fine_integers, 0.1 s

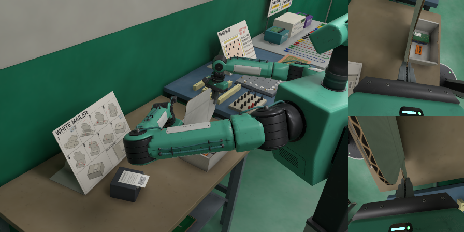R 721 -131 201, -1 -1 -100, 95 30 -2, 2. L 602 193 185, 22 -57 -79, -92 -38 1, 2. Base. Camera -537 1095 1152, 67 -52 -52, -57 -82 9
72142,-13087,20078,-18548,-25329,272,175,60174,19265,18476,22162,-14784,7516,201,0,0,0

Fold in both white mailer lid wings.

70692,-13317,20078,-21765,-22702,124,18,58560,18289,18319,24344,-12166,8397,20,5,1,5
